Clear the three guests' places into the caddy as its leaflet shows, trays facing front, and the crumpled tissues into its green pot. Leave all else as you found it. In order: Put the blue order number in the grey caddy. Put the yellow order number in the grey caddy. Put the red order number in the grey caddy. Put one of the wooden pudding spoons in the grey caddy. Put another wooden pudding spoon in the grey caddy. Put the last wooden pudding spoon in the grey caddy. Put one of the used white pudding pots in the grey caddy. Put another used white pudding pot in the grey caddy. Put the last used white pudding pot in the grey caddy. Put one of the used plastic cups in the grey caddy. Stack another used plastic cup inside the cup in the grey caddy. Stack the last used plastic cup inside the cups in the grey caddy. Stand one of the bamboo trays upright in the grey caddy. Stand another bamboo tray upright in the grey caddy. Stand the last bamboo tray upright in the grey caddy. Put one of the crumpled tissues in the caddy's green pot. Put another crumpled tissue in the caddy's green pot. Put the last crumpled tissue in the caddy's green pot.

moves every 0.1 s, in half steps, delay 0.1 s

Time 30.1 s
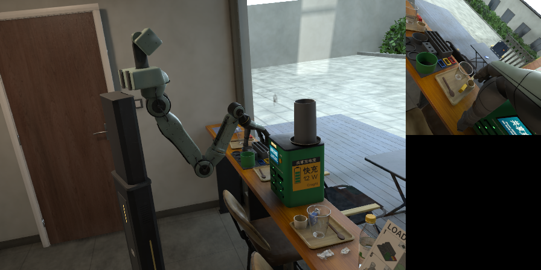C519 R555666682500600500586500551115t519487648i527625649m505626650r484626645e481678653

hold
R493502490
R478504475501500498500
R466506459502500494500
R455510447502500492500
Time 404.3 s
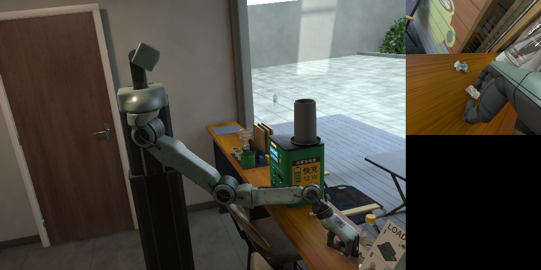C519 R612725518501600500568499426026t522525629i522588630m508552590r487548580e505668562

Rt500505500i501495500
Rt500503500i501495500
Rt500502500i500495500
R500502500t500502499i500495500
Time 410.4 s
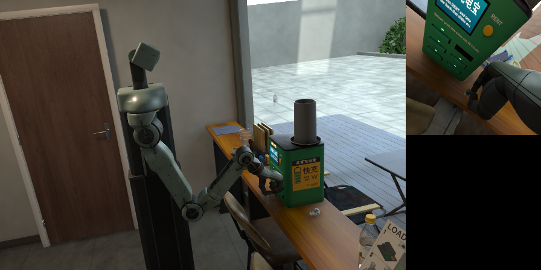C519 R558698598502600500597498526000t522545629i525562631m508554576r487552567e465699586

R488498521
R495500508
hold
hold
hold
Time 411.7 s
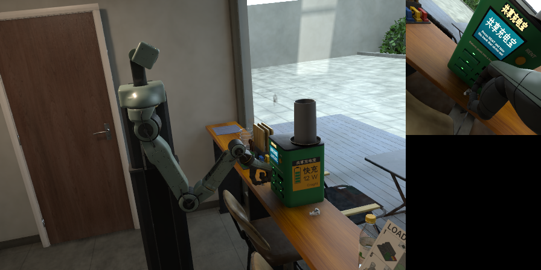C519 R551698632501600500596499528000t522545629i525562631m508554576r487552567e460699614

B445500499
B448500499
B454500499
B462500500
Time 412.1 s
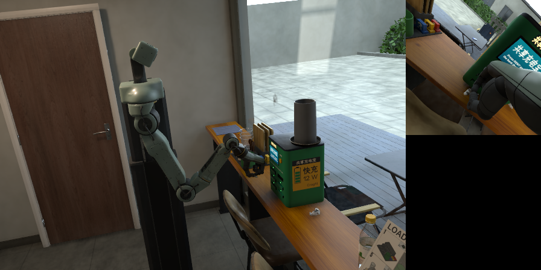C519 R547698652501600500596499528000t522545629i525562631m508554576r487552567e456699637

B471500500
B481500500
hold
hold
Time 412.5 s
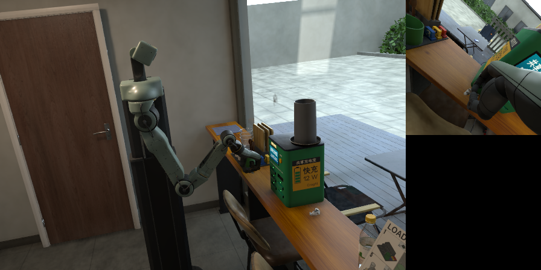C519 R546698661501600500596499528000t522545629i525562631m508554576r487552567e454699646

hold
hold
hold
hold
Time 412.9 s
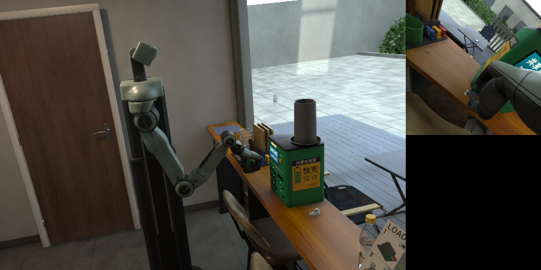C519 R546698660501600500596499528000t522545629i525562631m508554576r487552567e454699645

hold
hold
hold
hold
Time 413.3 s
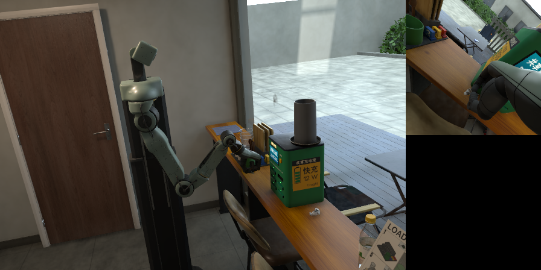C519 R546698660501600500596499528000t522545629i525562631m508554576r487552567e455699645

R502498522500494500500
R504496545500486500500
R504496561500480500500
R506496575500476500500
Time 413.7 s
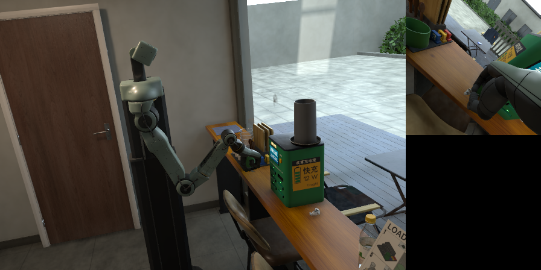C519 R547697671501600500592499539000t522545629i525562631m508554576r487552567e457698647

R507494591500472500500
R508492603500468500500
R509492613500464500500
R508492619502462500500
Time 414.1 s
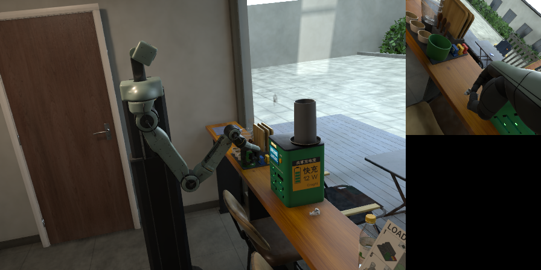C519 R548696694500600499579500562000t522545629i525562631m508554576r487552567e463695655

R508492619502462500500
R508492617502464500500
R507494611502466500500
R507494605502466500500
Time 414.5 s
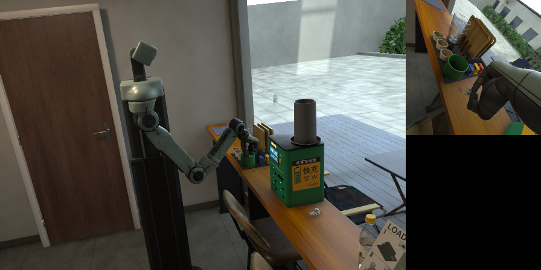C519 R550694720500600499559501581000t522545629i525562631m508554576r487552567e472689665

R508492595502470500500
R507492587502472498500
R506494581502474498500
R505500571502478500500
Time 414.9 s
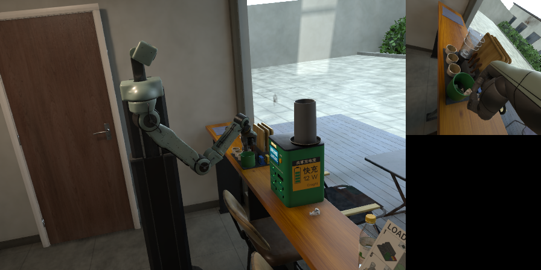C519 R551693737500600499543501590000t522545629i525562631m508554576r487552567e478681675

R505518555502484500500
R502534538502488498500
R502540518
R500540502
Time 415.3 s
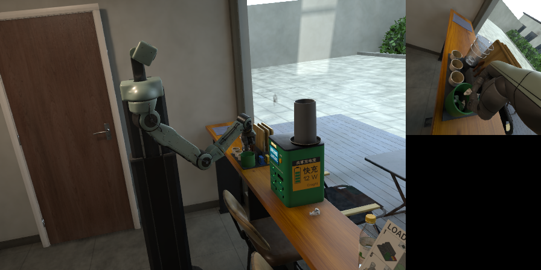C519 R552700746500600499534501594000t522546629i525562631m508554576r487552567e479679678

R498534496
R500526498
R500514498
R500504500
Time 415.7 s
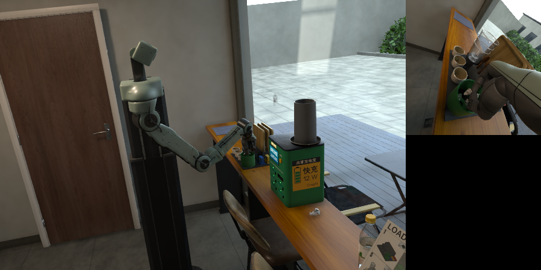C519 R552705746500600500534500594000t522546629i525562631m508554576r487552567e477681677

R500500500
hold
Rt501507497
Rt501503498i501499498m500500502r500499503
Rt500495499i499509499m500500505r500497508
Rt500490500i498514500m500497510r500498507
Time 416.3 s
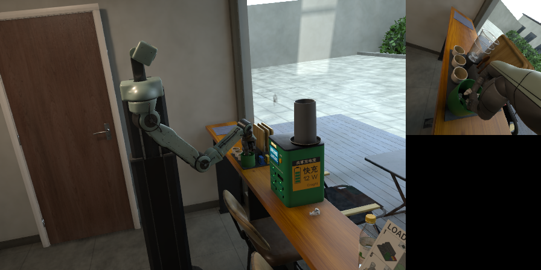C519 R552705746500600500534500594000t522544628i525567630m508553580r487550573e477681677

Rt500489501i498515501m500499510r500497508
Ri499509501m500500507r500499506
Rt500497500i500503500m500501504
hold
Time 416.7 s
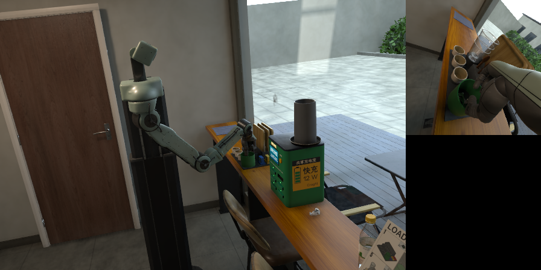C519 R552705746500600500534500594012t522534629i524578631m508552590r487548580e477681677

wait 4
R500498500
hold
hold
hold
R498482496500502500500
R495466485500504500500t500498500i499502500
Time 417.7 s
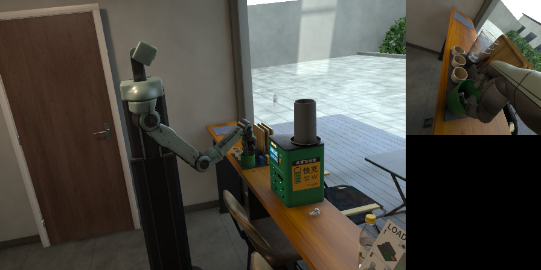C519 R552703745500600500535500594012t522534629i524578631m508552590r487548580e477681677

R492470463500510500500t500495501i499505500
R486484440500518500500t500491502i499508500
R480494424500526500500t500491501i499510500
R477500411500528500500t500493500
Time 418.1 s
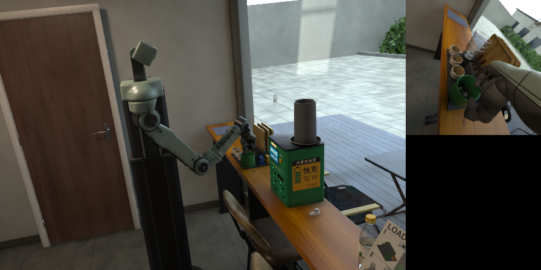C519 R548699731501600501549499587026t522525630i522588631m508552590r487548580e473686671

R476504399500532498500t500496499
R474506395500534498500
R476506399500532500500
R479506407500528502500
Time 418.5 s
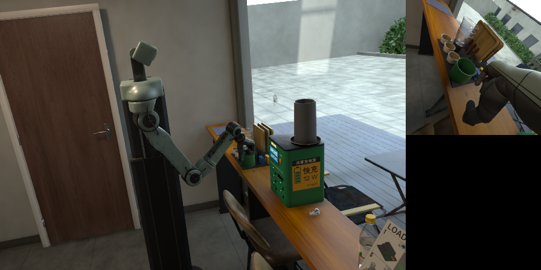C519 R543700709503600502569497572030t522522629i522590631m508552590r487548580e462695660

R482506420498524502500
R485506432498522500500
R488504444498518500500
R490504457500512502500
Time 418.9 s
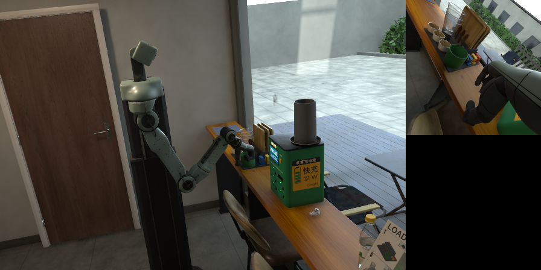C519 R540700695503600502579497561030t522522629i522590631m508552590r487548580e454699654

R494502475500506502500
R499502494498502500500
hold
R500500500
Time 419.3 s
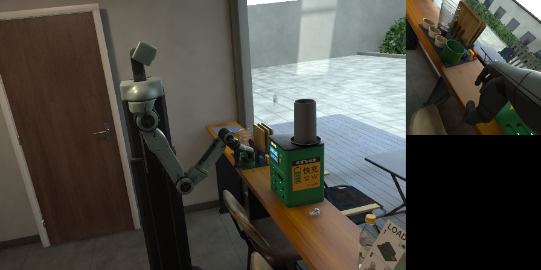C519 R540701693503600501580497560030t522522629i522590631m508552590r487548580e453699653

hold
B504500500
B511500500
B519500500
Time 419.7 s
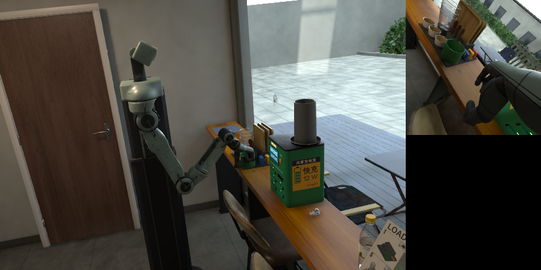C519 R540701691503600501580497560030t522522629i522590631m508552590r487548580e453699651

B526500501
B533500501
B540500501
B546500501
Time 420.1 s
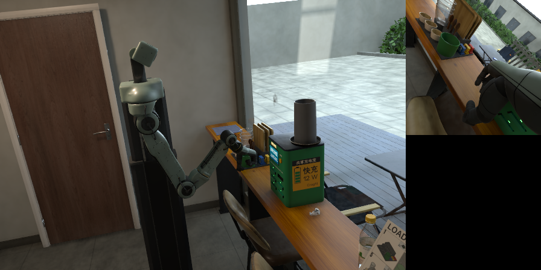C519 R543701674503600501580497560030t522522629i522590631m508552590r487548580e456699637

B550500501
B554500501
B558500501
B561500501
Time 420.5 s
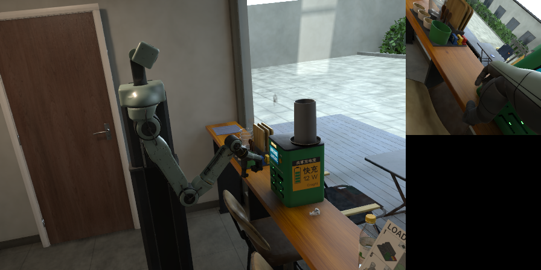C519 R547701654503600501580497560030t522522629i522590631m508552590r487548580e460699614

B561500501
B561500501
B561500501
B560500501
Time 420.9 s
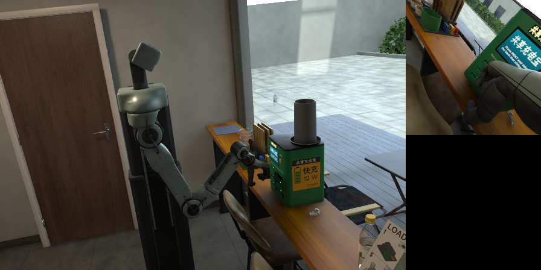C519 R552701627503600501580497560030t522522629i522590631m508552590r487548580e465699587

B557500500
B553500500
B548500501
B543500501
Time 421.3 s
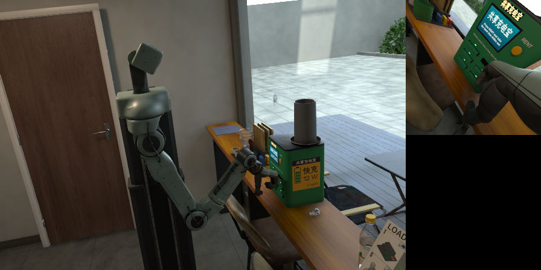C519 R556701601503600501580497560030t522522629i522590631m508552590r487548580e469699563

B536500501
B530500500
B523500500
B516500500
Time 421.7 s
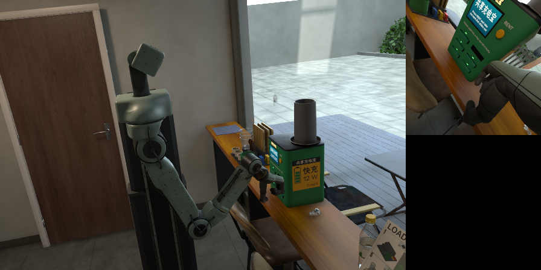C519 R558701590503600501580497560030t522522629i522590631m508552590r487548580e472699550

B508500500
hold
hold
hold
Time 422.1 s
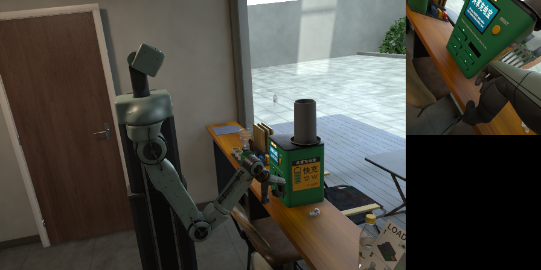C519 R559701588503600501580497561030t522522629i522590631m508552590r487548580e472699548

hold
R502500496
R516502486500506500500
R531502471500512500500
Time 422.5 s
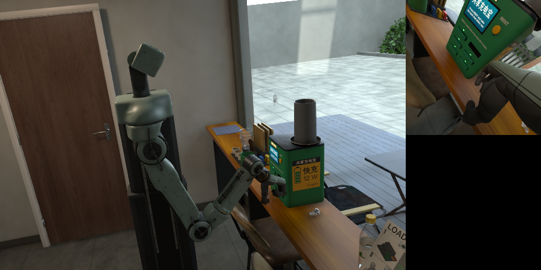C519 R560701587503600501581497559030t522522629i522590631m508552590r487548580e473699548

R545504457500516500500
R556504448500520500500
R567506437500524500500
R576506430500526500500
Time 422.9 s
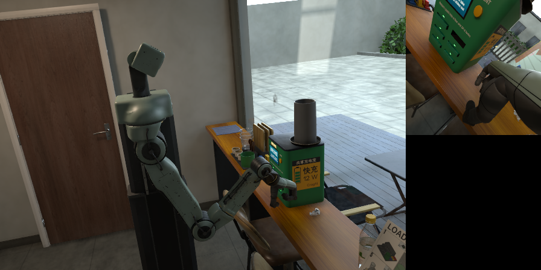C519 R575702573502600501590498544030t522522629i522590631m508552590r487548580e479697545

R583506423500530500500
R588508417500532500500
R590508415500532500500
R590508415498532500500
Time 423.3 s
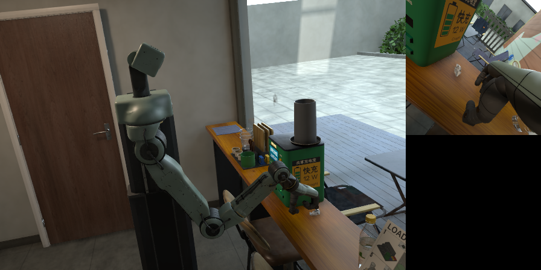C519 R594704555501600501598499521030t522522629i522590631m508552590r487548580e490692541

R590508415498532498500
R590506415498534498500
R590506415498534498500
R590506417498532498500
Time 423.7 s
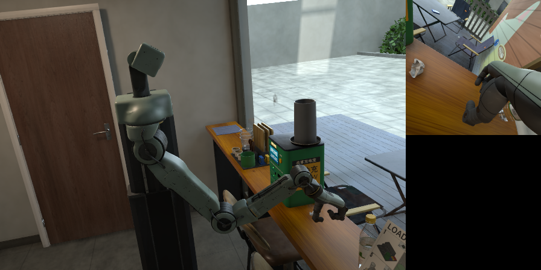C519 R614706536500600501600500496030t522522629i522590631m508552590r487548580e503683536

R585506423498530498500
R578506430498528498500
R565514441498524498500
R549524453498518498500
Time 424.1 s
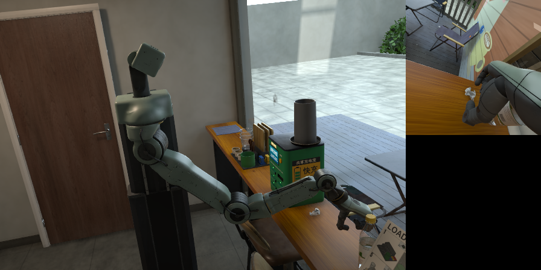C519 R629708523499600501598501479030t522522629i522590631m508552590r487548580e516670532

R531534471498512498500
R515538488
R504524498
hold
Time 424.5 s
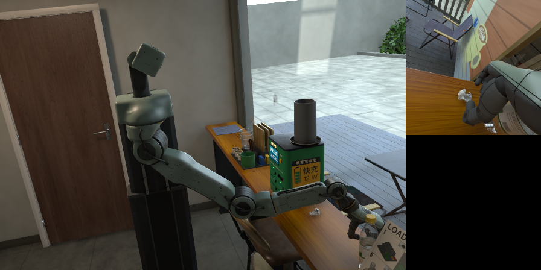C519 R633715518499600500596501474030t522522629i522590631m508552590r487548580e518667530

R500500502
hold
R500502500
R500510500
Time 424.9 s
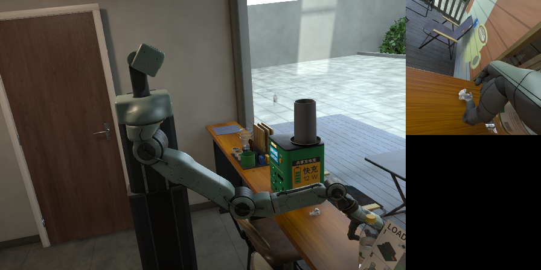C519 R634715518500600500596500474030t522522629i522590631m508552590r487548580e518667531

R500522502
R500528502500502498500
R502528502
R500528500
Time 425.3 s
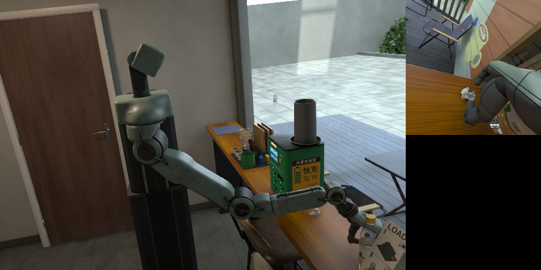C519 R634722519500600500596500473030t522522629i522590631m508552590r487548580e518668531

R500524500
R500518500
R500512500
R500508500
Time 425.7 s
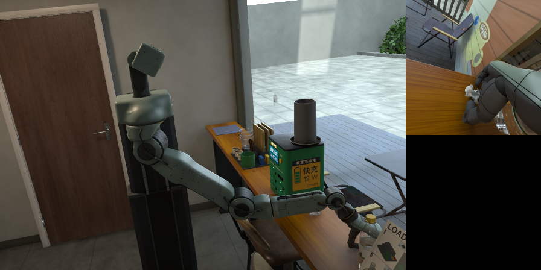C519 R634725519500600500596500473030t522522629i522590631m508552590r487548580e518668531

hold
hold
Rt500503499i500496500
Rt500505499i500495500
Rt500504500
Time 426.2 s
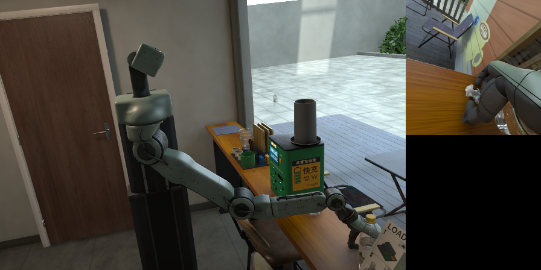C519 R634725519501600500596499473027t522524629i522588630m508552590r487548580e518668531

Rt500504500i500495500
Rt500503500i500495500
Rt500503500
Rt500503500i500496500
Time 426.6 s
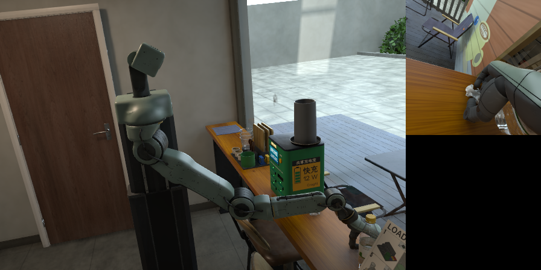C519 R634726519501600500596499473019t522529629i523582630m508552590r487548580e518668531

Rt500503500i500496501
Rt500503500i500496501
Rt500503500i500496501
Rt500503500i500495500
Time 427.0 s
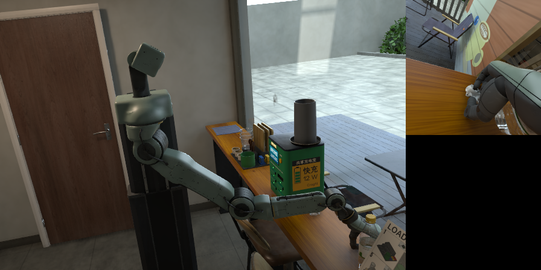C519 R634726519501600500596499473013t522533629i523577630m508552590r487548580e518668531

Rt500503500i501495500
Rt500503500i501495500
Rt500503500i501495500
Rt500503500i500496501
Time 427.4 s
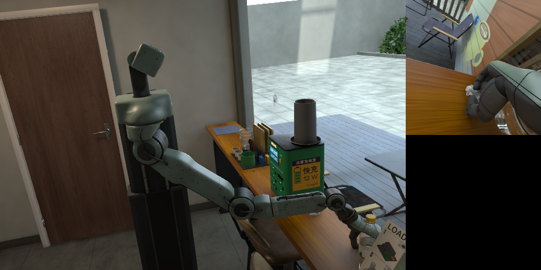C519 R634726519501600500596499473006t522537629i525571630m508552590r487548580e518668531

Rt500503500i500496501
Rt500503500i500496501
Rt500504500i501495500
Rt500505500i501495500
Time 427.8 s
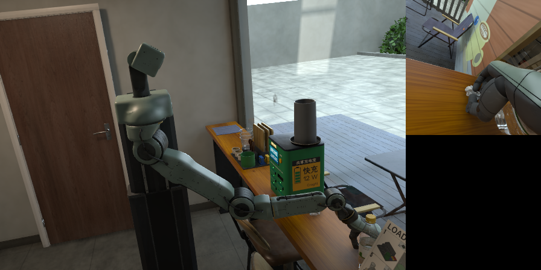C519 R634725519501600500596499473000t522540629i525566631m508552590r487548580e518668531

Rt500505500i501495500
Rt500505500i500496500
Rt500505500i500496499
Rt500501499i500499499
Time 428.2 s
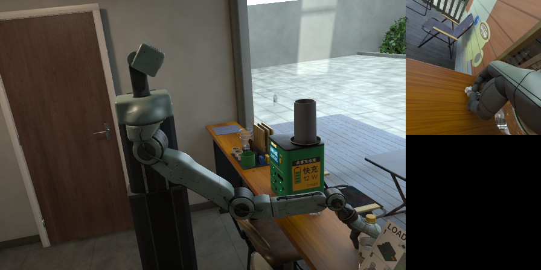C519 R634725519501600500596499473000t522544630i525562631m508552590r487548580e518668531

Rt501503498i501497498m500500499r500500499
Rt501506497i501494497m500500496r500500497
Rt501507496i501493496r500500496
Rm500500496
Rm500500496r500500497
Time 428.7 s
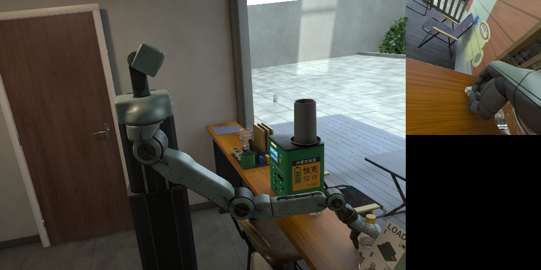C519 R634726519501600500596499473000t522544629i525562630m508552585r487548576e518668531

Rm500500496r500500497
Rm500500496r500500497
Rm500500496r500501497
R498498500m500500496r500501497
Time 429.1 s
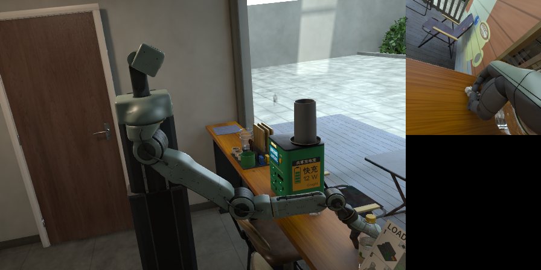C519 R634726519501600500596499473000t522544629i525562630m509553580r487549572e518668531

R498490500m500500497r500501497
R500478500m500501497r500501497
R500468500
R500460500r500501498
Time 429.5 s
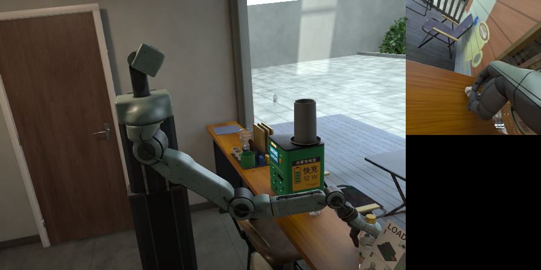C519 R634720519501600500596499473000t522544629i525562630m509554576r487550569e517668531

R500454502r500502499
R500450502500498502500
R500454500
R500460498
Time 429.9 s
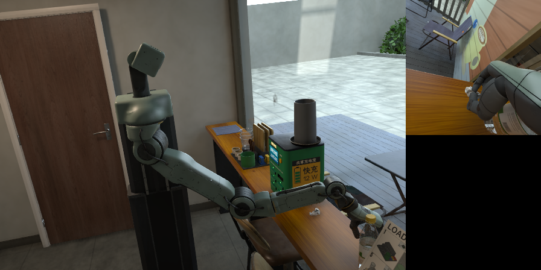C519 R634711519500600500596500474000t522544629i525562630m509554576r487552568e518667531

R500476500
hold
hold
hold
R487492509500496500500
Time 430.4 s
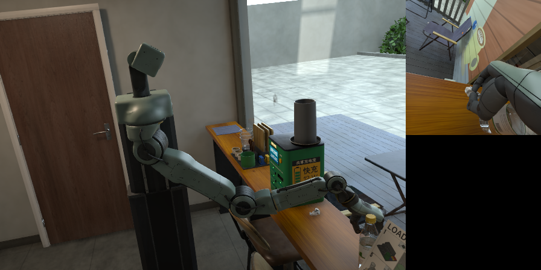C519 R634708519500600500596500474000t522544629i525562630m509554576r487552568e519666531

R470482519500492500500
R454482529500490500500
R444486536500486500500
R431488545502482500500
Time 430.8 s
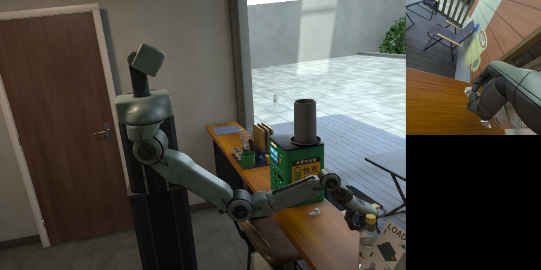C519 R626705524501600500598499480000t522544629i525562630m509554576r487552568e512674533

R420488551502480502500
R409488558500476502500
R404488564502474502500
R402488566502476502500
